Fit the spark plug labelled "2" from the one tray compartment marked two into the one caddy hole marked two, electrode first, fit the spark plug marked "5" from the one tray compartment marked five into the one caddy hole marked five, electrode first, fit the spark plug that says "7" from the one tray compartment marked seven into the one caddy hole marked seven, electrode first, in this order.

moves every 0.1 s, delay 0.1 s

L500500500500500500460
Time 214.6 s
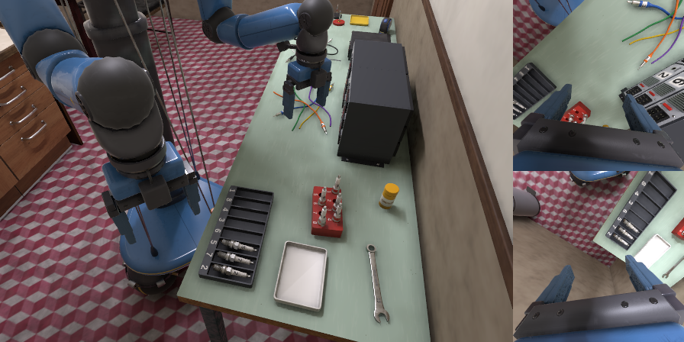C546 R463610324500600500586500551094e413570383 L532627423500600500586500551094e476593476

R496500496500502500500 L497499494500498500460
R490500490500504500500 L492497485499495499460
R482499480500507500500 L486495472499492499500
R473499470500510500500 L481493459499488498460
R468500464500510500500 L478493452499486498460
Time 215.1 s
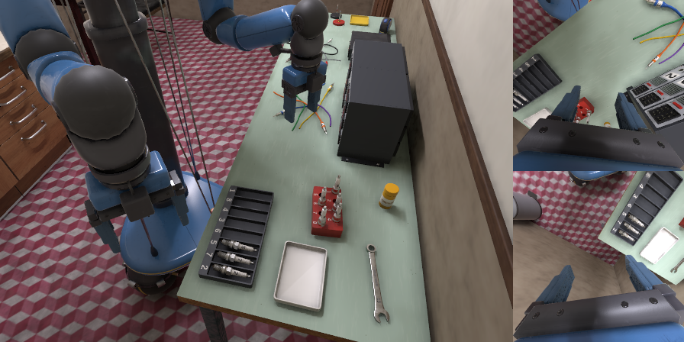C546 R458609317500600500590500544094e412570380 L527626414502600499581499559057e477592473

R467501462500508500500 L477493450498486498460
R473500469500506500500 L477492450498486498465
R481499479499504500500 L477491451498486499500
R489499489499502500500 L477490453498486499500
R496499496 L478488453498487498500
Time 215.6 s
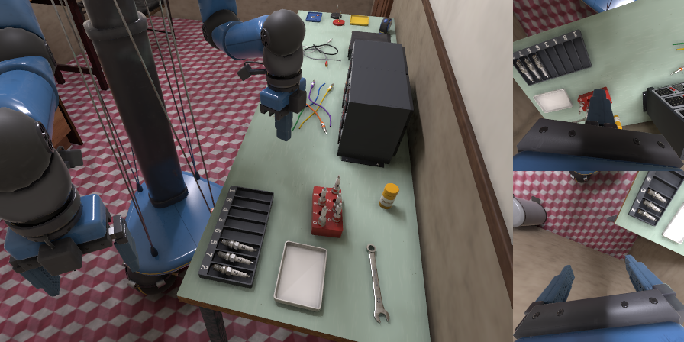C546 R443610301500600500595500532094e406565371 L514622387506600498562498578000e479589459

L478486452498488498500
L478485452498488499500
L478483453498489499500
L478482454498490499500
L478481454498491499500
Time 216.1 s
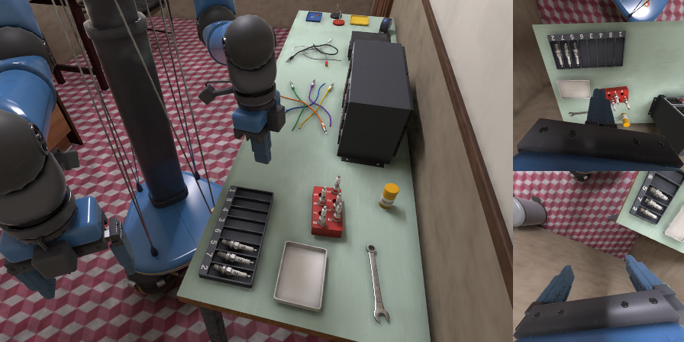C546 R443610301500600500595500532094e406564370 L502613361510599497543498590000e479581439

L478480454498491499500
L478479455499491499500
L478479455499491499500
L481482461498493499500
L486487472498495499500
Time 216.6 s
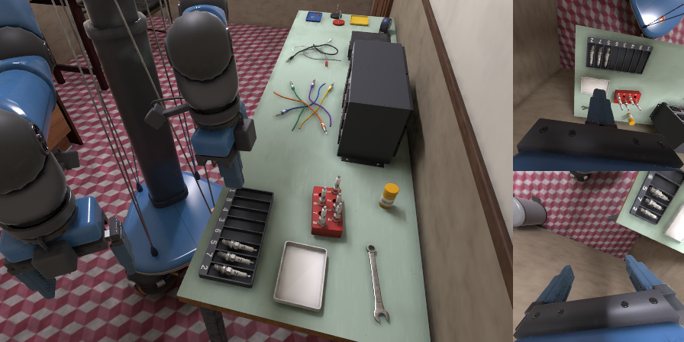C546 R443610301500600500595500532094e406564370 L490603336513599498526499596000e475563417

L493493484499497499500
R500499501 L498497494
hold
hold
hold
